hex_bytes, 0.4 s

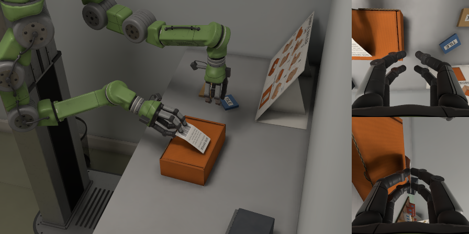R -31 1111 1245, 87 36 -34, 33 -93 -13, 0, tips 18 -5 145, 18 6 146, -18 6 146, -18 -5 145. L 96 1091 1377, 1 100 -1, 37 0 93, 18, tips 19 17 147, 18 -17 146, -18 -17 146, -18 17 147. Base. Camera 1253, -3 65 76, 100 4 0

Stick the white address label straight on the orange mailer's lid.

8046BF83D8F8810805FFF80080080080080080080080080080080080082A42989C7F47EE801DBF800800800800800800800800800800800800800800800
